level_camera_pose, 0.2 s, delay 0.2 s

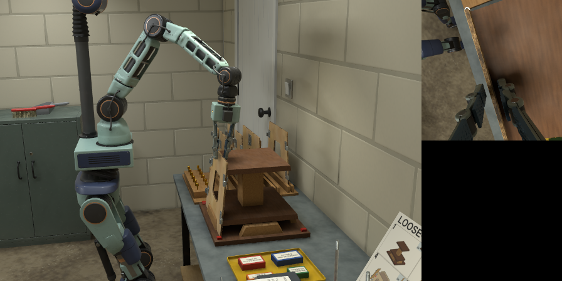R 28 465 1628, -12 99 -2, 98 12 16, 24. Base. Camera 742, 0 25 97, 100 2 0
R507616657488599498598512516024 B500500500

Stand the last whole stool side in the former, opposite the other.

R507613657488599498598512516024
